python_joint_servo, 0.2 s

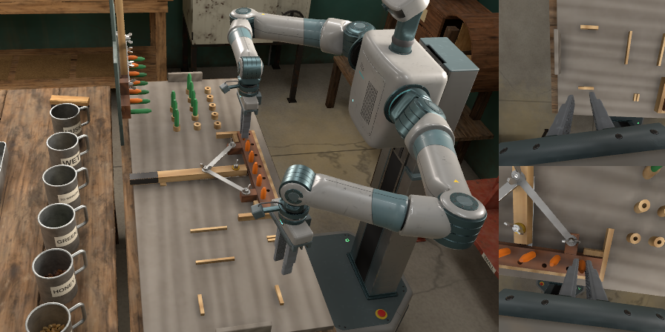R joints 81 40 -86 127 -96 92 -93, 468 -153 79, 0 0 -100, 0 -100 0, 15. L joints 115 75 -111 105 -83 91 -141, 517 514 180, 0 -1 -100, 19 -98 1, 34. Torso joints 743. Base. Camera 861 1321 1204, -21 -74 -64, -97 21 8
right.servo_j([1.419, 0.697, -1.505, 2.225, -1.683, 1.613, -1.617])
right.gripper.move(0.015)
left.servo_j([2.012, 1.311, -1.940, 1.826, -1.446, 1.594, -2.456])
left.gripper.move(0.034)
torso.move(0.743)
base.move(0.000, 0.000, 0.000)

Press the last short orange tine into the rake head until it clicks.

right.servo_j([1.388, 0.696, -1.524, 2.217, -1.727, 1.597, -1.623])
right.gripper.move(0.000)
